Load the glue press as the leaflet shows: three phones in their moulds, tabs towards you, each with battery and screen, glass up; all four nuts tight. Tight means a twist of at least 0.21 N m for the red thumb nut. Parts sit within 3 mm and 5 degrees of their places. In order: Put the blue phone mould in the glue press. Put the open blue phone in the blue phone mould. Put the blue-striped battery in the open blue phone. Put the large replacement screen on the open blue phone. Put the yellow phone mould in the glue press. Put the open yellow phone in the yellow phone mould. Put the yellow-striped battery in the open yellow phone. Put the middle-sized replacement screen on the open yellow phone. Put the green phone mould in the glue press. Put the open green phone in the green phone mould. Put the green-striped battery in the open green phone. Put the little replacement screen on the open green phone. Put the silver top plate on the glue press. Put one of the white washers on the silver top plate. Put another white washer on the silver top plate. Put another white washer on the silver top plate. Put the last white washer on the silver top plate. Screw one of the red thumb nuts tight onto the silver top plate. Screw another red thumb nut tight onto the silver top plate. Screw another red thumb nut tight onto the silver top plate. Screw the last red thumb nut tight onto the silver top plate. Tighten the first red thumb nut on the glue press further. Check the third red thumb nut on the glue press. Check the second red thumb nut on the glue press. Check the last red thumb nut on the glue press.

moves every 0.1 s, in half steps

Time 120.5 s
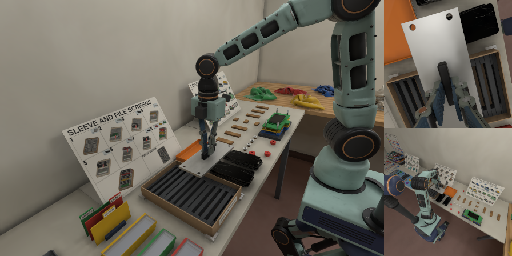C527 R510594406499600499580501440013e588488386

R587498582
R590498585502500496500
R588498583
R588500583
R588498583
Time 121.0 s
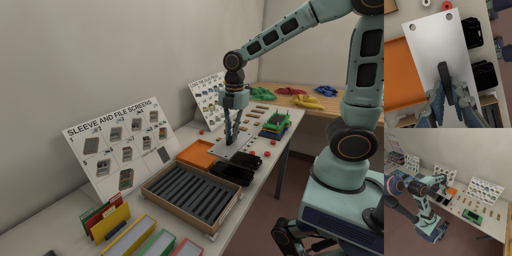C527 R535595428499600499580500440013e601486386

R587498582
R588498583502498499500
R588500583
R588498583
R590498585
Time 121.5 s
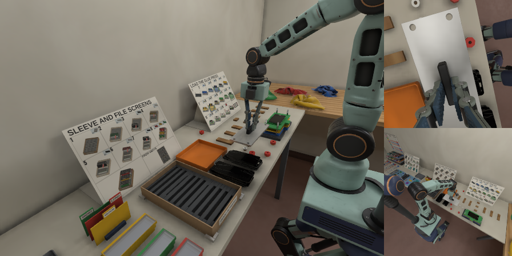C527 R560595450499600499581500441013e606486387

R588498583
R587500582503500498500
R588500583
R590498585
R590498585
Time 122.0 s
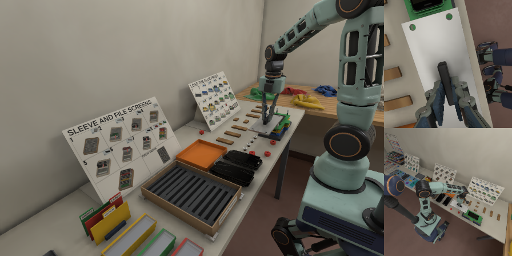C527 R582595471499600499581500441013e602487394

R591500584
R587502579
R583502577502498499500
R570504567
R552506550
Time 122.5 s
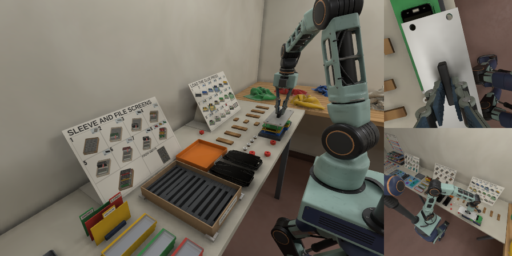C527 R606597493499600499581500442013e597492412

R535508531
R519510518
R508506507
R501500502
hold
hold
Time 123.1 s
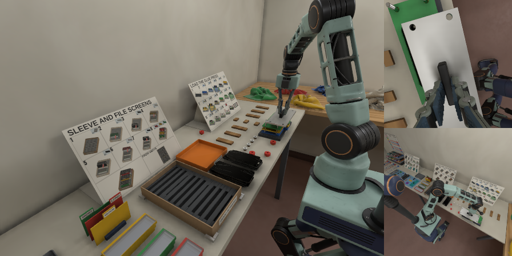C527 R610599496500600500581500442013e596494417

hold
hold
R499496498
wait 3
R500498516
R502500534
R504502553
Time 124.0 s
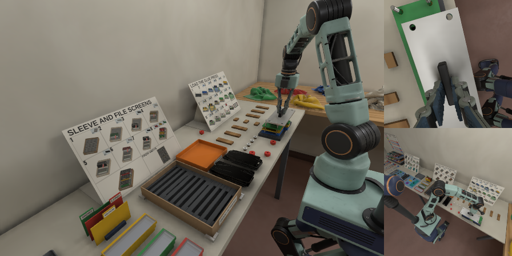C527 R610599500500600500581500441013e595496420

R501502560
R501502550
R502500534
R502500516
R501504504
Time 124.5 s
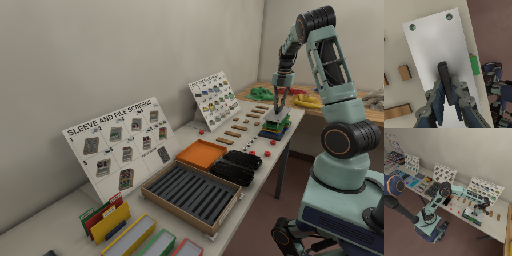C527 R611600511500600500581500441013e594501430

R500508500
R500510500
R502514499
R502516499
R500514500
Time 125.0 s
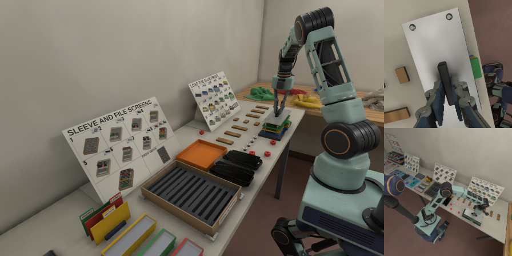C527 R611605511500600500581500441013e594502431

R499512498
R499506498
hold
hold
R500502500500500500514
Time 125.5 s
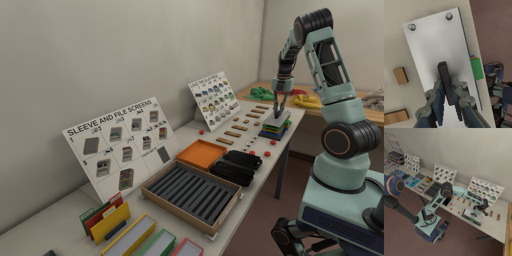C527 R611607511499600499581500442014e593503432

R500502500500500500510
hold
hold
hold
hold
R500480500
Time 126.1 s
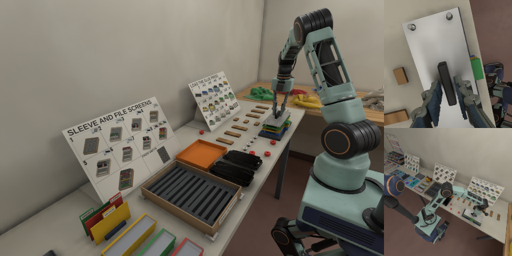C527 R611607511499600500581500442024e593503432

R496460498
R479448486
R457448471500498500504
R430466453
R410486441
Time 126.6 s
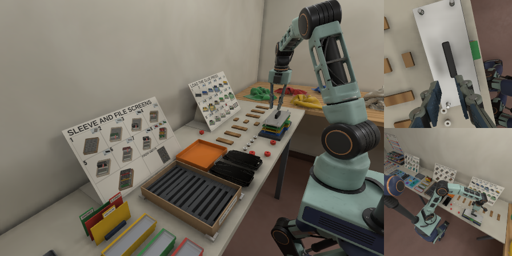C527 R604596507499600500582501442027e592497422

R401506435
R406522439500498500500
R418552447
R438578460
R460592475
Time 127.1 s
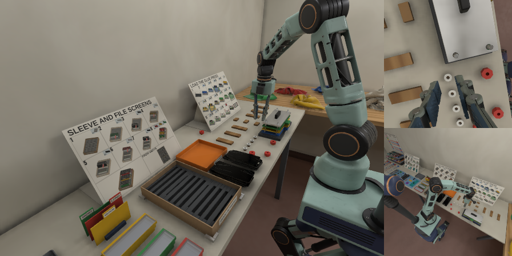C527 R578606490500600500582500443028e587494413

R481588489500498500500
R493566495
R499542498
R500520500
hold
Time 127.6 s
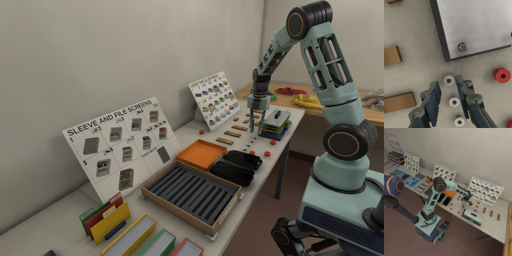C527 R576622489500600500583500444028e583498419

hold
hold
R502518499
R502536496
R500536497
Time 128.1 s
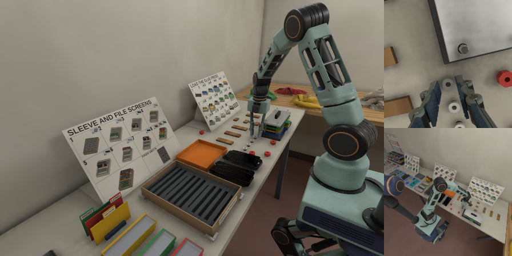C527 R576626488500600500583500444028e582499421

R499524498
R502514499
hold
hold
R497498500500500500488
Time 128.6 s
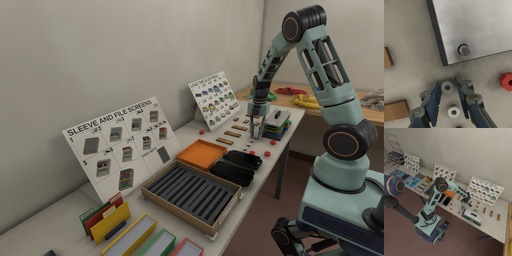C527 R576629488500600500583500444028e581500422

hold
R500500500
hold
hold
R500500500500500500495
hold
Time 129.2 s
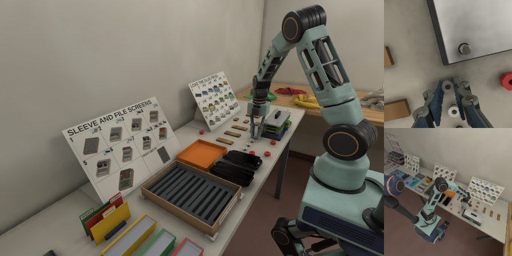C527 R576629488500600500583500444019e581500422

hold
R500482500
R500462500
R500434500
R501410502
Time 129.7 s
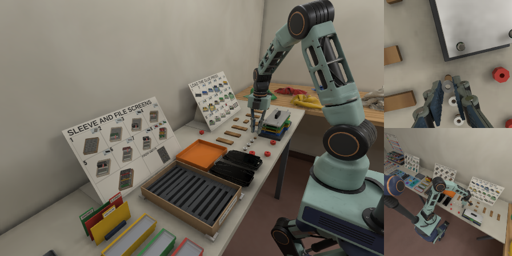C527 R576618488500600501583500444019e583498418

R512394509
R529396521
R560426544
R588462566
R603488576
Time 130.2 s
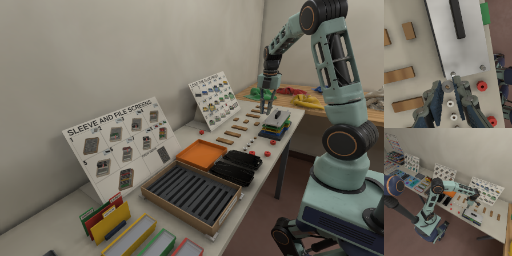C527 R591598499500600500583500444019e590495416

R605498578
R606500577
R602502575
R602502575
R598504573
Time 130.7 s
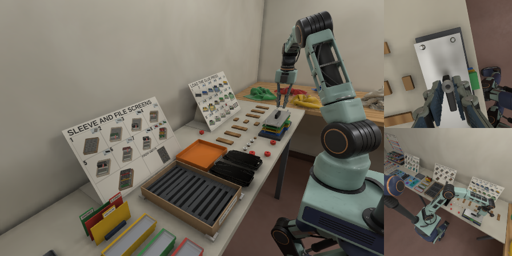C527 R617598518500600499583500444019e596505436

R584506561
R566508548
R543512532
R525514519
R509510508
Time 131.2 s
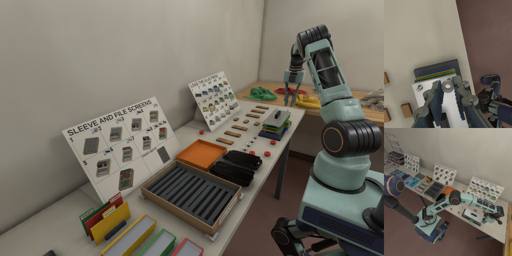C527 R633601529500600500583500444019e604515448

hold
R500500500
hold
R500502497
R497512492
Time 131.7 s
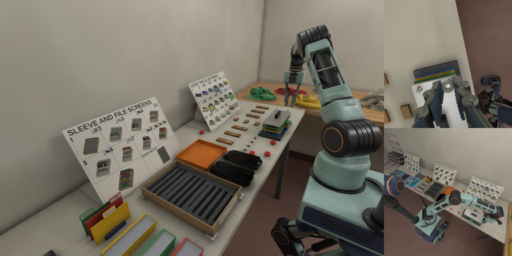C527 R633602529500600500583500444019e604515448

R493522488
R494526492
R498522497
R500518500
R500514500
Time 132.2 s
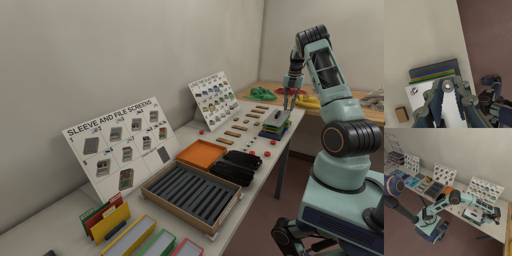C527 R632608528500600500583500444019e603515448

R500512500
R500512500
hold
hold
R500500500
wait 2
R500500500500500500515
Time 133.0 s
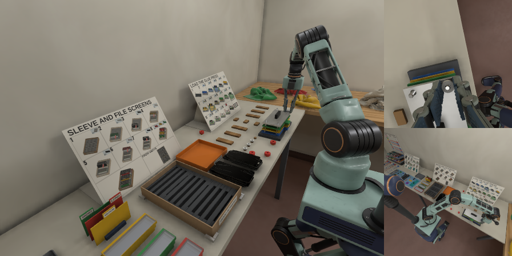C527 R632609528500600500583500444019e603515448

R500500500500500500509
hold
hold
hold
hold
R500478500
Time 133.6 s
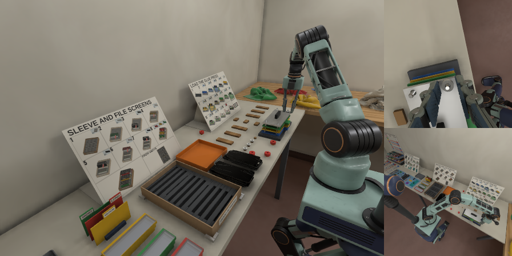C527 R632609528500600500583500444028e603515448

R496456498
R475446481
R448452460500498500500
R422466439499496498500
R408486428
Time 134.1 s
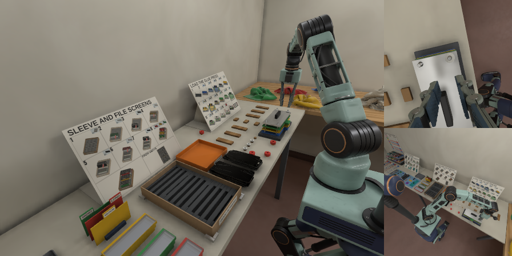C527 R624598522500600501583500444028e598506437

R400496421498498501500
R399498420498496501500
R399500420
R400502421497498500500
R400502421498498501500
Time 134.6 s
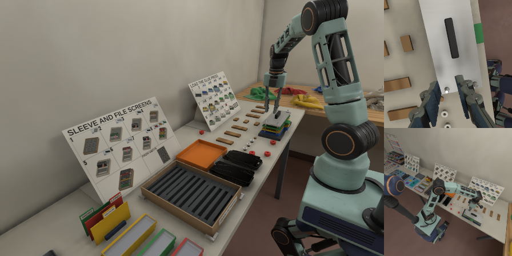C527 R594598498501600501585500447028e592494416

R402510424498496501500
R408534428
R421560438498496501500
R445580456498496501500
R469588476
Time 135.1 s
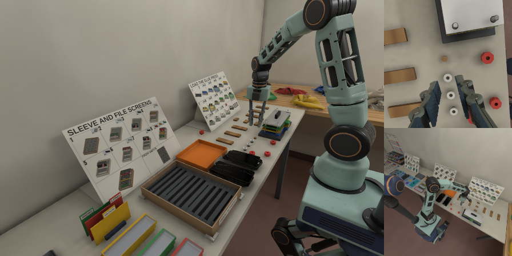C527 R571610481501600501587500450028e588492408

R487574490498498501500
R496550495
R500524500
hold
hold
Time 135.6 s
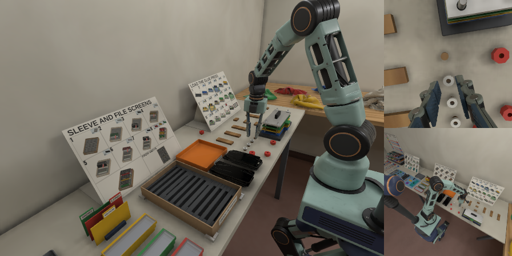C527 R569622479500600500587500451028e584495413

hold
R502518499e488506504
R502536499
R500536500
R500524500
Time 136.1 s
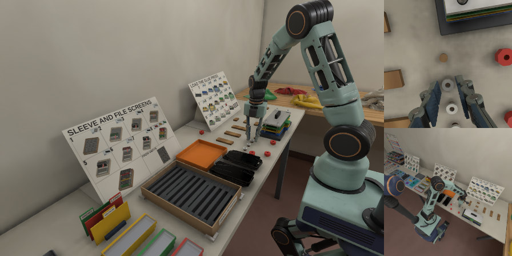C527 R569627479500600500587500451028e581497416

R502512499
hold
R500500500
R500500500500500500487
hold
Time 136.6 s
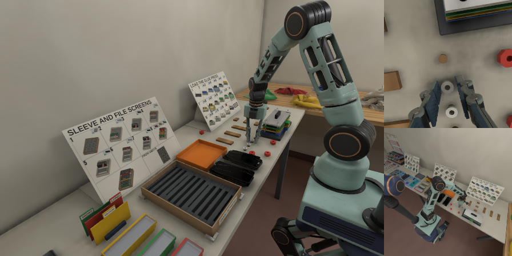C527 R570629479500600500587500451026e580498417

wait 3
R500500500500500500495
hold
hold
R500482500
R500462500
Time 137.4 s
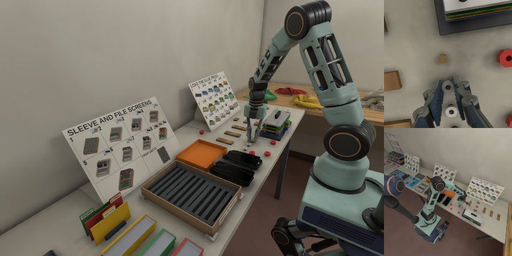C527 R570627479500600500587500451019e581497416

R500436500
R498414501
R506398508
R518398519
R541424549
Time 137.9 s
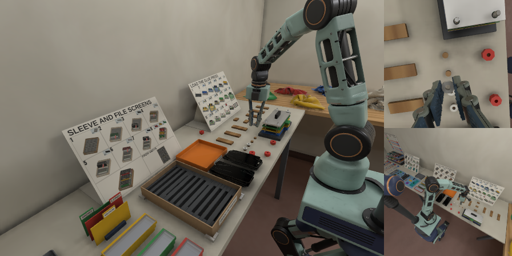C527 R571604481500600500587500451019e589491406

R566458578
R577486592
R580496595
R581500594
R581502594
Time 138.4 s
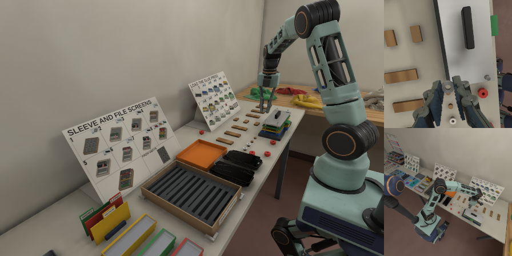C527 R591598504500600499587499451019e589498423

R579502593
R579502593
R578502589
R575504586
R562506573
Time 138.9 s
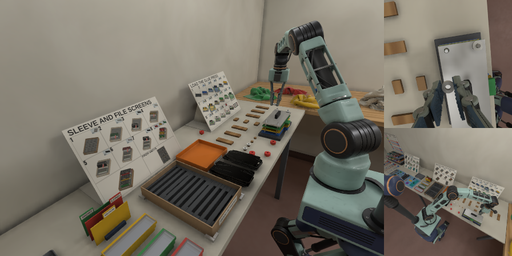C527 R613598529500600499587499451019e596513445

R546510555
R530512535
R517514522
R506508511
hold
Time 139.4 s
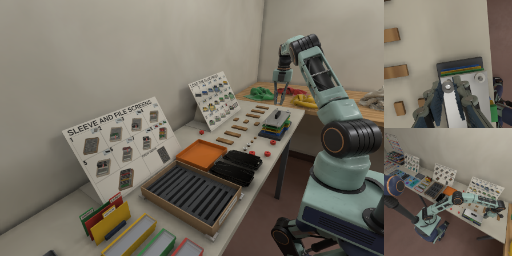C527 R621601538500600499587500451019e601522454

hold
R497512492
R493524488
R495526491
R498522497
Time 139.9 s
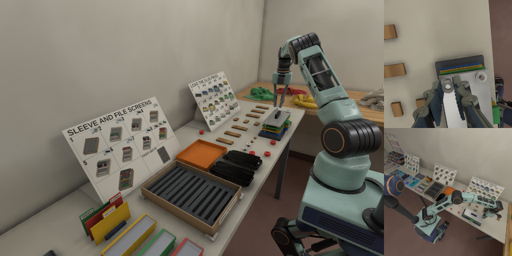C527 R620605537500600500587500451019e600521452

R500518500
R498514501
R500512500
R500512500
hold
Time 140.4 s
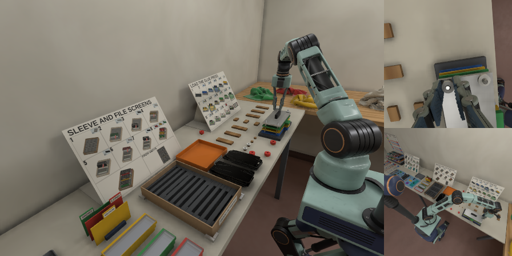C527 R620609537500600500587500451019e600522453

hold
hold
R500500500500500500514
R500500500500500500509
hold
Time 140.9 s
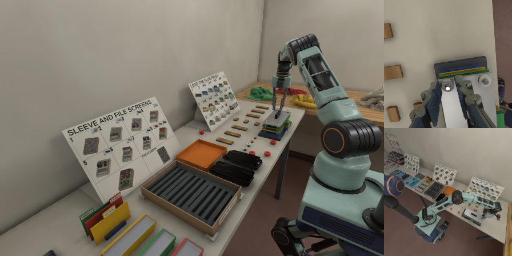C527 R620609537500600500587500451028e600522453

hold
hold
hold
R495482494
R486462483
R463458456500498500500
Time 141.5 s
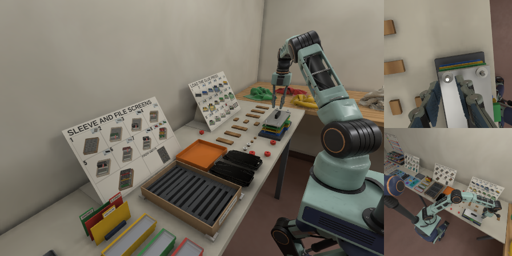C527 R618604534500600500587500451028e599519451

R440466430500496500500
R425478411500496500500
R420490405500496500500
R419498403499496498500
R415498402497496500500
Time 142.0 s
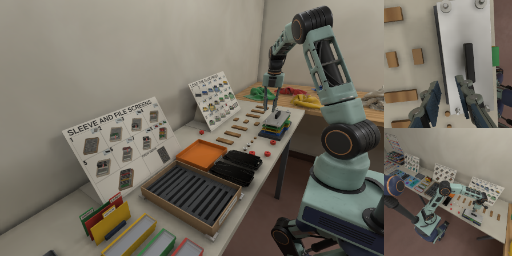C527 R596601509500600501589500454028e590501429

R414498400498496501500
R416500400498496501500
R419500403497496500500
R418506402497496500500
R420524405497496500500
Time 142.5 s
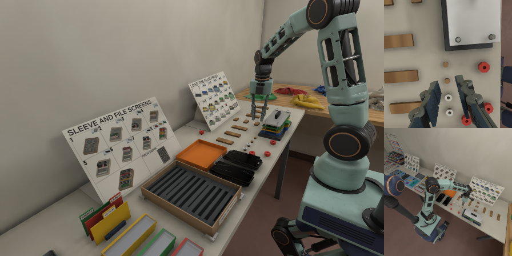C527 R573602482500600501591500458028e591491407

R428544414
R446568438498498501500
R468582462498498501500
R485572484
R496548495
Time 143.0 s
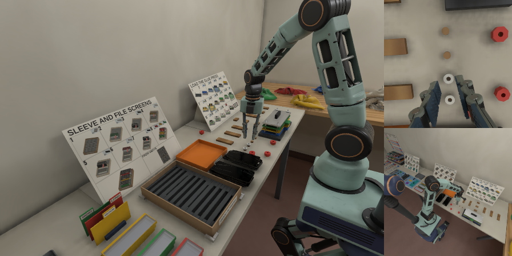C527 R563620470501600500591499459028e585493406

R502524499
hold
hold
hold
R500518500
R500536500
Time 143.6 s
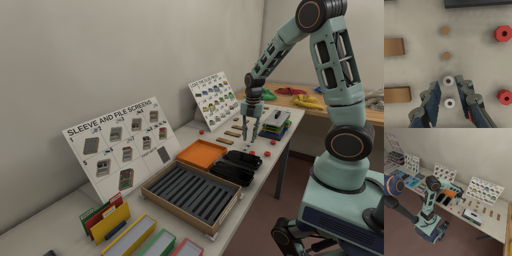C527 R563623470500600500591500459028e583494409

R500536500
R502524499
R502514499
hold
hold
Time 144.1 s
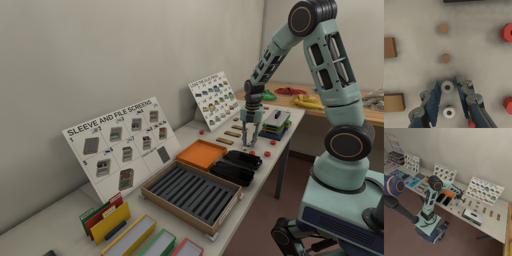C527 R563629470500600500591500459028e581496412

R500498500500500500487
hold
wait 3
R500500500500500500496
hold
hold
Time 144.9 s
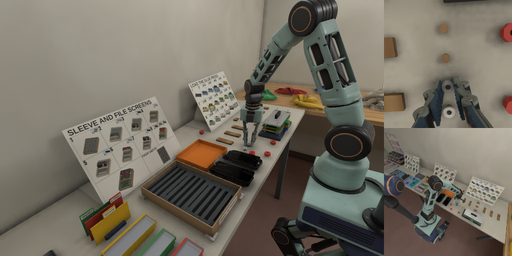C527 R563629470500600500591500459019e581496412

R500486500
R500468500
R500444500
R500424500
R503404500
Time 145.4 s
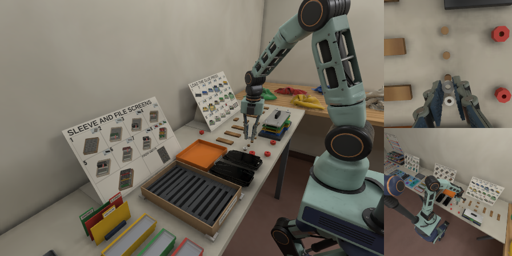C527 R563617470500600500591500459019e586492405

R511396504500500500500
R543418519
R578446538
R597474549
R601490551
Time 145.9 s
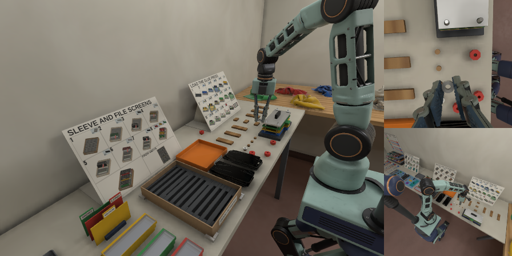C527 R575599476499600500591501459019e596489400

R601500548
R594504545
R578506538
R559508530
R539512518
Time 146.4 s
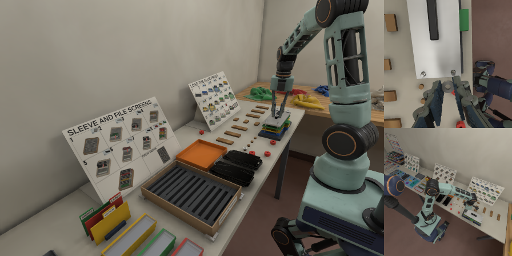C527 R601599488499600500591501459019e597491409

R521514511
R509510505
hold
hold
R495512491
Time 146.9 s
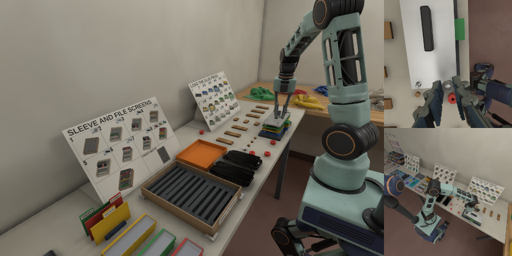C527 R604601489500600500591500459019e596492411

R493524485
R494526489
R498520497
R500516500
R500514500
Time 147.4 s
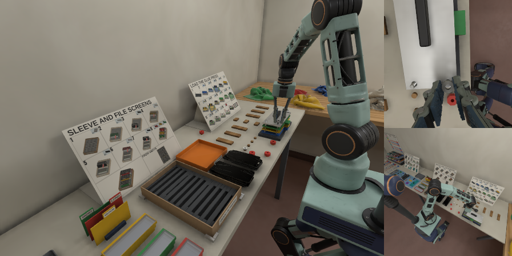C527 R603607487500600500591500459019e596492412

R500512500
R500512500
R500508500
hold
hold
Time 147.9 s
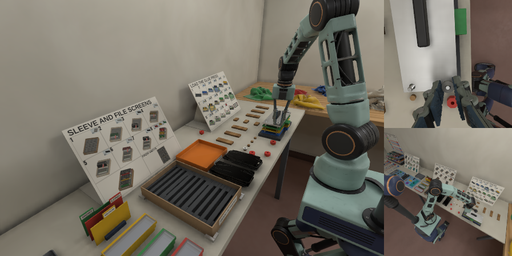C527 R603609487500600500591500459019e595493413

R500500500500500500514
R500500500500500500509
hold
hold
hold
hold
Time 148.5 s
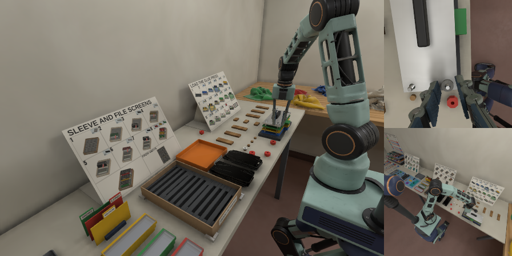C527 R603609487500600500591500459028e595493413

R485492491500498500500
R464484480
R435484462500496500500
R412490450500494500500
R397496441500494500500
